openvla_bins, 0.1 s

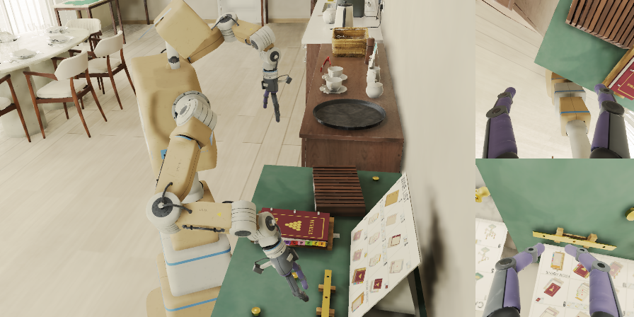R 185 366 1217, 54 80 27, 13 -40 91, 32, tips 0 -25 146, 0 24 146. L 135 -189 1782, 6 87 48, 28 45 -85, 126, tips 0 75 146, 0 -74 147. Base. Camera 1007, -6 -87 -48

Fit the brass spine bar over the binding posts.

132 126 130 121 108 128 64 128 128 128 128 128 128 128 128 128 128 128 128 255 128 128 128 128 128 128 128 128 128
